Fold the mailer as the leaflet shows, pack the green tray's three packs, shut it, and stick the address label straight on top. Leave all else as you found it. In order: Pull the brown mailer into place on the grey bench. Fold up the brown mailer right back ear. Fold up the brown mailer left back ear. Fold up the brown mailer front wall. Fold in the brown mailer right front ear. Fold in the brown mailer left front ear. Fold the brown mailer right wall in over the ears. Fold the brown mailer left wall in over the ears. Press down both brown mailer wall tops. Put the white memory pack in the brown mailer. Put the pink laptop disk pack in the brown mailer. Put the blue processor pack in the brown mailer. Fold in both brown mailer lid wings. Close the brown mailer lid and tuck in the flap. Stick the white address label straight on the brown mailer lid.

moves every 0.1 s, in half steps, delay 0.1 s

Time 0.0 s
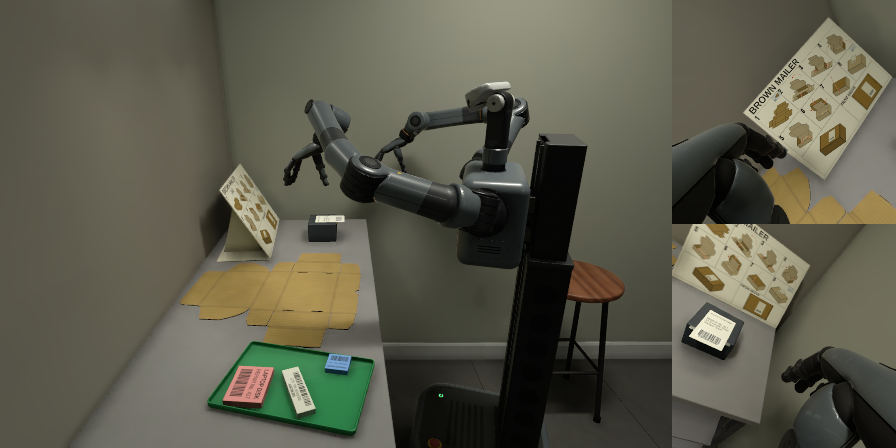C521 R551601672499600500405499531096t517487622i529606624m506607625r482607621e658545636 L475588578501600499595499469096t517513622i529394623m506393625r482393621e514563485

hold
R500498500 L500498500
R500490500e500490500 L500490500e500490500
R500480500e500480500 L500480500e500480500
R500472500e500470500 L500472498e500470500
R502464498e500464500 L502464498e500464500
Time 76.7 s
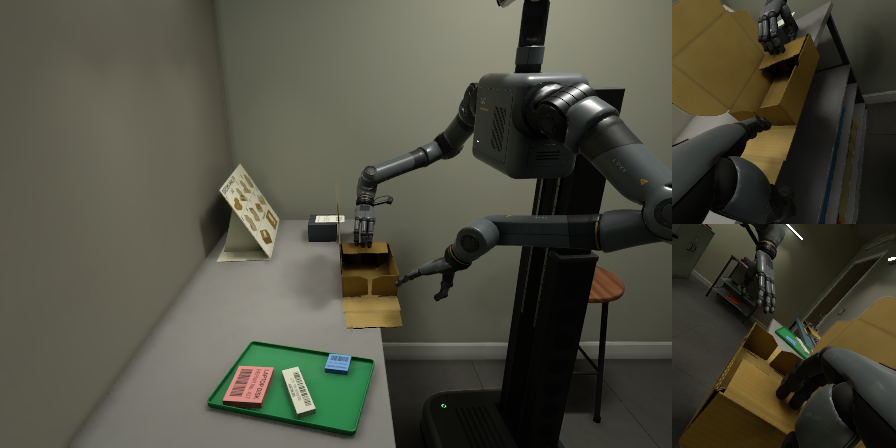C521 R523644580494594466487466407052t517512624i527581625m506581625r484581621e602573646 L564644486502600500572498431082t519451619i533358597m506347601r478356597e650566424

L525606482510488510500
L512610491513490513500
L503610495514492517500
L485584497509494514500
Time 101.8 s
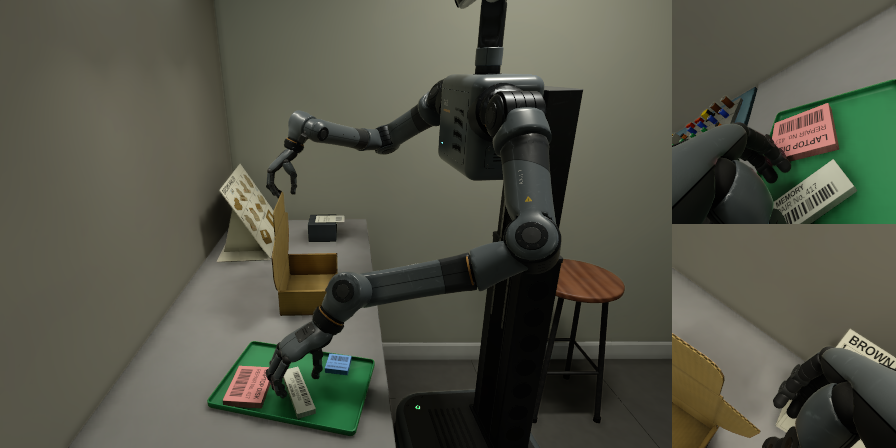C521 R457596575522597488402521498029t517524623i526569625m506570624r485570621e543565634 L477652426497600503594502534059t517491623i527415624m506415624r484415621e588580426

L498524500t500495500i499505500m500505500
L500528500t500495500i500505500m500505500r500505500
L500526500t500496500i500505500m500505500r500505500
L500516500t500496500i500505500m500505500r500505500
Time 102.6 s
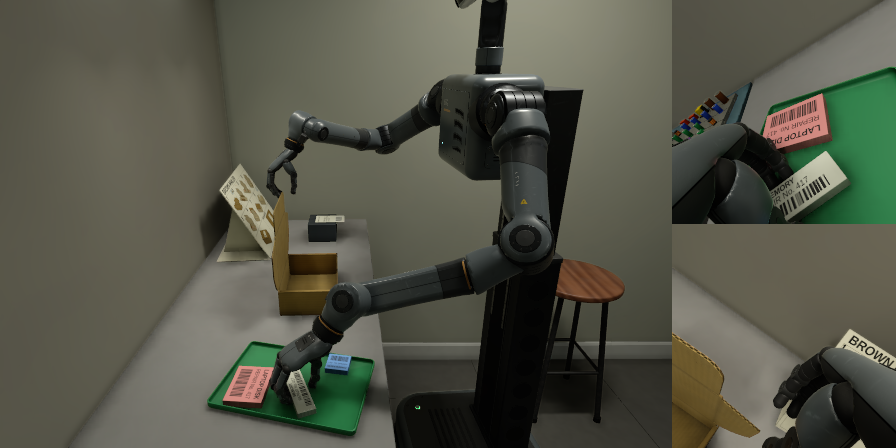C521 R457596575522597488402521498029t517524623i526569625m506570624r485570621e543565633 L477658426497600503594502534041t516484624i526426624m506427625r485426621e586582429

Li500504500m500505500r500505500
Lt500494500i500504500m500505500r500505500
Lt501499500i500504500m500501500r500505500
Li500504500m500499500r500505500
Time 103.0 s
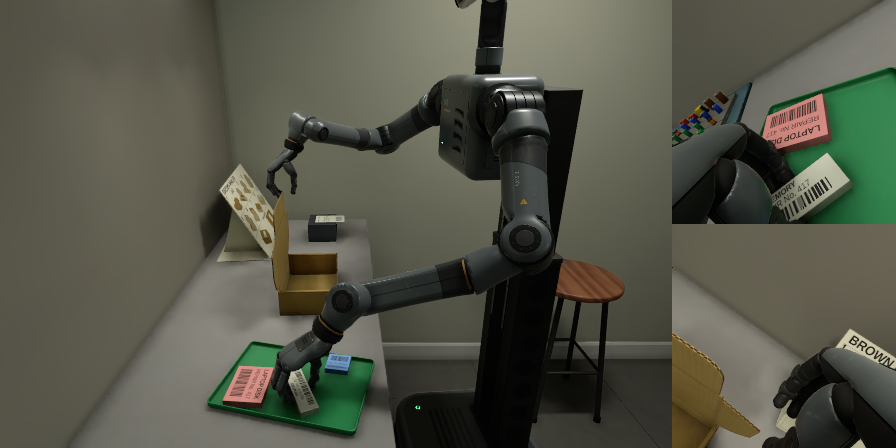C521 R457596575522597488402521498029t517524623i526569625m506570624r485570621e543565633 L477658426497600503594501534035t516483624i526431625m506432625r486432621e586582429

L502500498t501494499i500501499m500501499r500501500
L502476500t501488498i500503499m500503499r500501500
L502452500t501483497i500505498m500505498r500502499
L500458500i499507499m500504499
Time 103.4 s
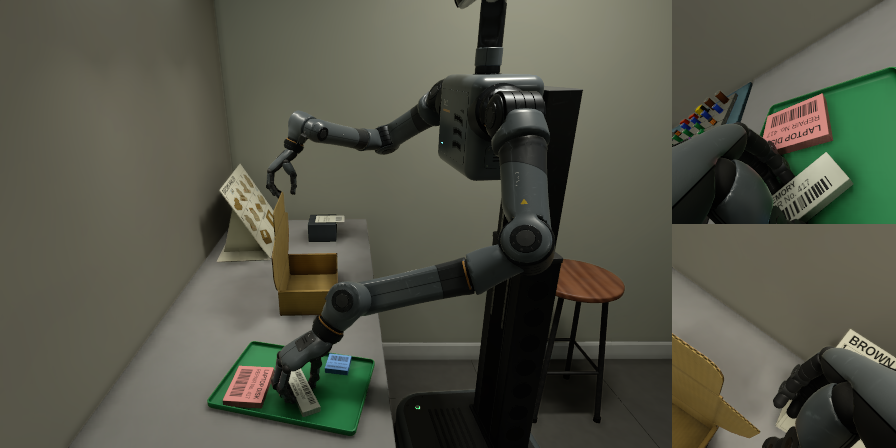C521 R457596575522597488402522498029t517524623i526569625m506570624r485570621e543565633 L477656426497600503594501534034t517482624i525432624m506432624r486434621e587582428

Lt500486498m500505499
L500498500
hold
hold
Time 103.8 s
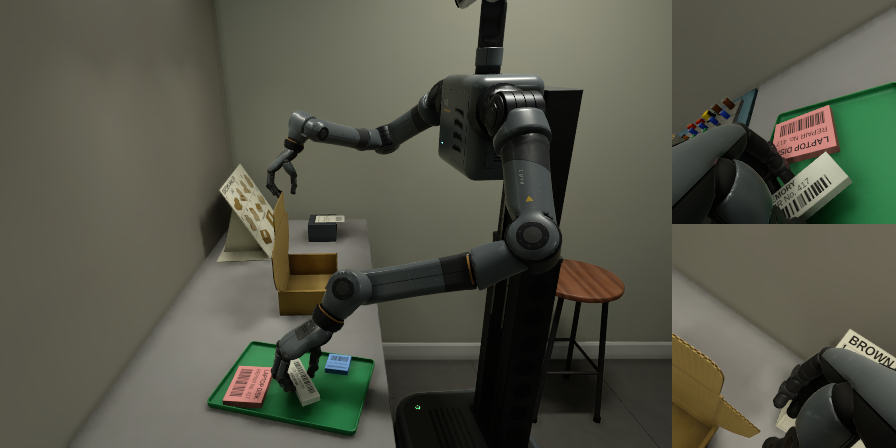C521 R457596575522597488402521498029t517524623i526569625m506570624r485570621e543565633 L477651426497600503594502534032t517481624i525432625m506433625r486434621e588580426

hold
L503486512500510500500
L504472526500520500500
L504462538500528500500
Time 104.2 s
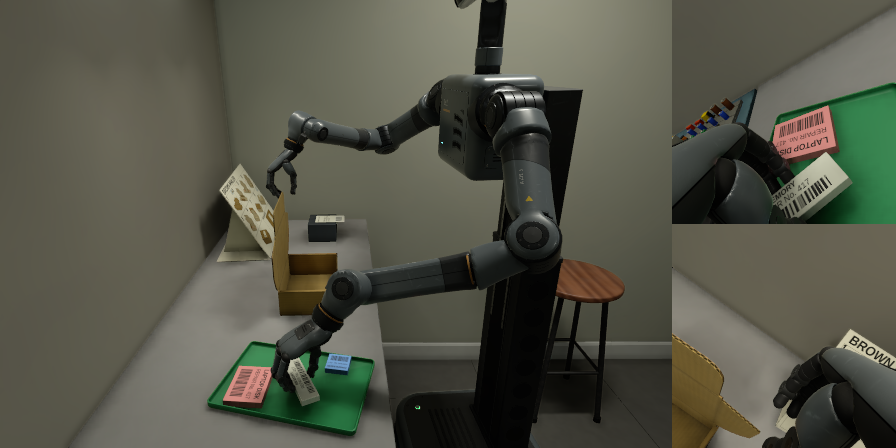C521 R457596575522597488402522498029t517524623i526569625m506570624r485570621e543565633 L477650427497600503595502532032t517481624i525432625m506433625r486434621e588579425

L504460546500534498500
L505460550500538498500
L505462550500538498500e491454467
L504466548500538500500t499486497e487454470
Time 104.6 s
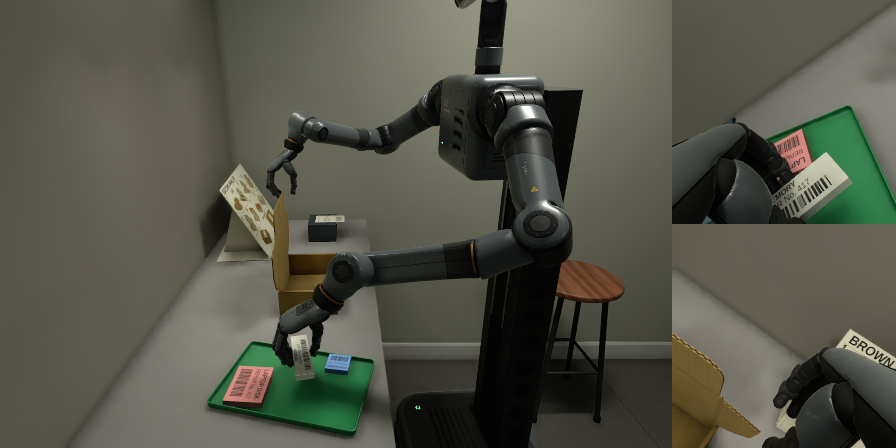C521 R457596575522597488402522498029t517524623i526569625m506570624r485570621e543565633 L478642436498600503600501508032t517481624i525432625m506433625r486434621e589572419

L504468548500538500500
L505476550500538498500
L505480550500538498500
L505488550500538498500
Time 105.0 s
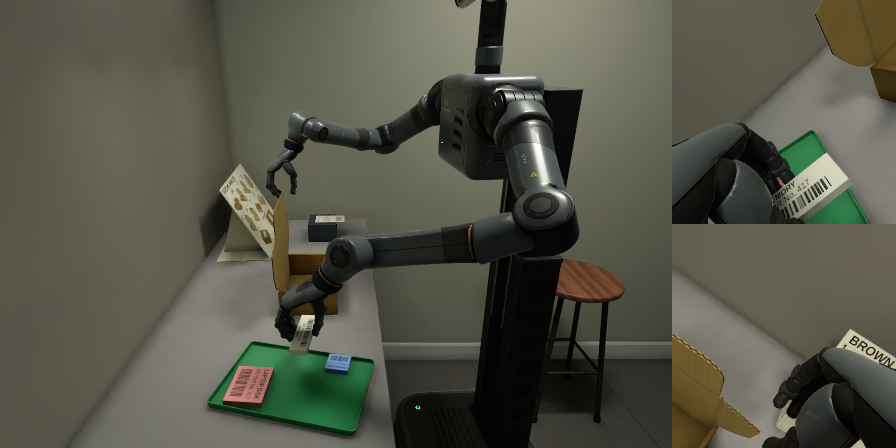C521 R457596575522597488402521498029t517524623i526569625m506570624r485570621e543565633 L479635447500600503598501480032t516481623i525432625m506433625r486434621e586564414

L505494550500538500500
L505494550500538500500
L506496548500538500500
L506496548500538500500
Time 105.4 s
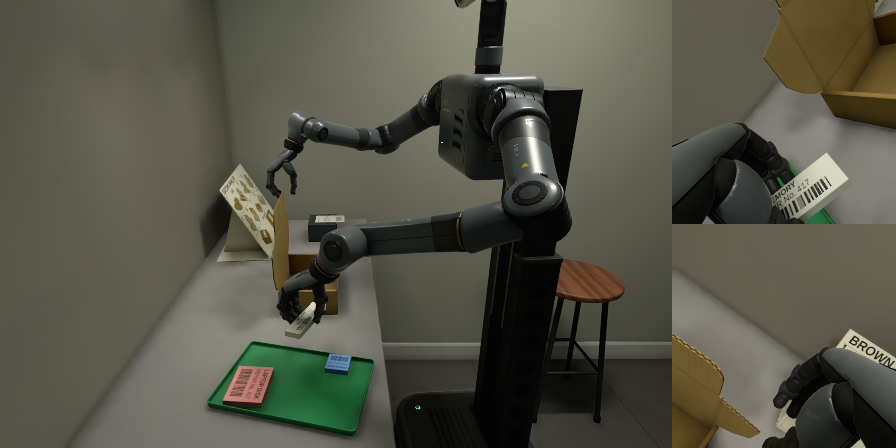C521 R457596575522597488402522498029t517524623i526569625m506570624r485570621e543565633 L481634457501600502588500453032t516481623i525432625m506433625r486434621e580559412

L506496548500538500500
L505496550500536498500
L504498554500538498500
L504500554500538500500
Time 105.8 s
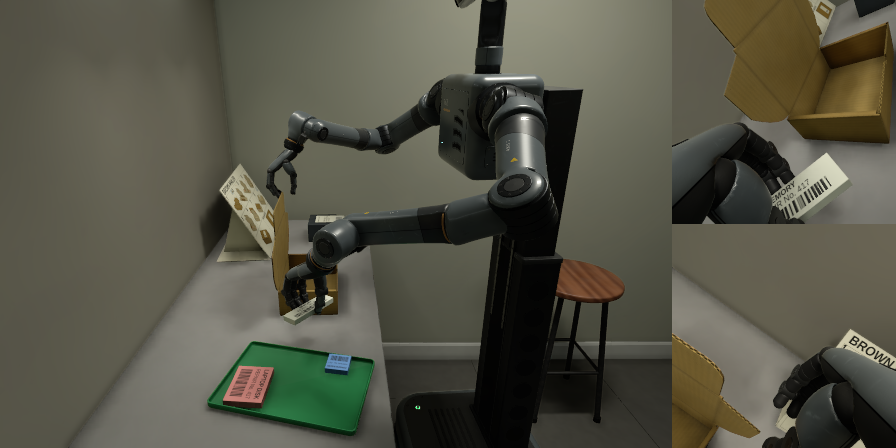C521 R457596575522597488402521498029t517524623i526569625m506570624r485570621e543565633 L482633468501600501572500431032t516481623i525432625m506433625r486434621e574557413

L503500553500538500500
L503500553500538500500
L501498553500538500500
L502500557498538500500
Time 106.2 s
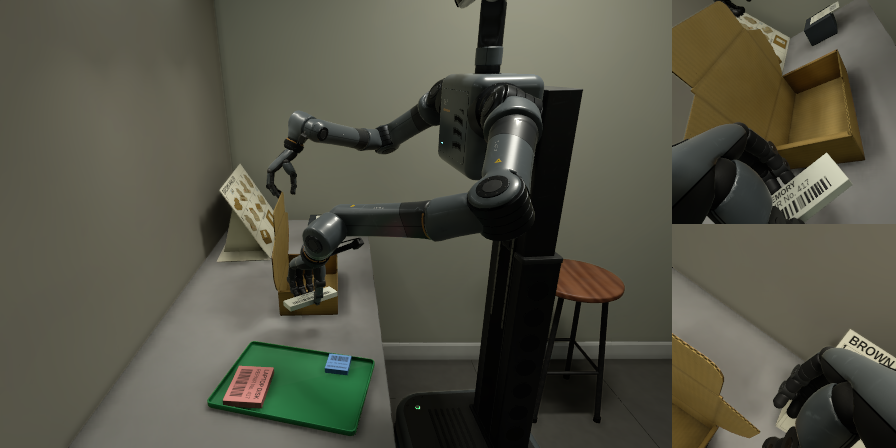C521 R457596575522597488402521498029t517524623i526569625m506570624r485570621e543565633 L483633479501600501549500413032t516481623i525432625m506433625r486434621e566558416

L500498566498536500500
L499500580500534500500
L498500595502534500500
L494502604502530498500
